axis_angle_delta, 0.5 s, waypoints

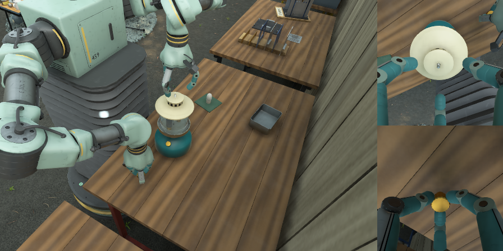R 401 -228 46, 0 0 -100, 98 22 0, 21, tips 0 -18 146, 16 9 147, -17 10 146. L 415 -26 306, 0 0 -100, 0 -100 0, 73, tips 0 44 146, 39 -22 146, -39 -22 147. Base. Camera 707 -574 790, -26 63 -73, 88 46 7

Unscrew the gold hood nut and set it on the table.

right position: 0.0 0.0 -1.9; rotation: 0.33 -0.94 0.10 0.2; gripper: 0.6; thumb: 0.0 0.7 -0.3; index: -1.0 -0.5 -0.5; middle: 0.9 -0.5 -0.4
left position: 0.0 0.0 0.0; rotation: -0.86 0.51 0.04 0.1; gripper: 7.3; thumb: 0.0 0.0 0.0; index: 0.1 0.0 0.0; middle: 0.0 0.0 0.0
base: 0.0 0.0 0.0
